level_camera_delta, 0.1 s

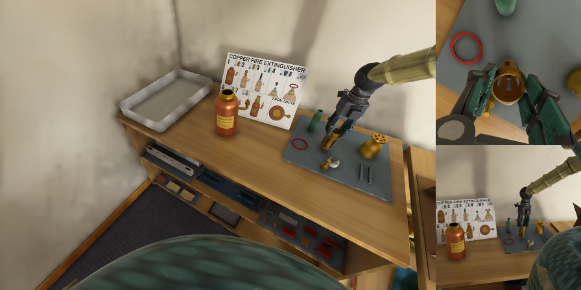R 490 522 556, 0 100 0, 98 0 -20, 44. Camera 655, 0 74 67, 100 0 0

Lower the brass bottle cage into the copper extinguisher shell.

R484455504500500500490
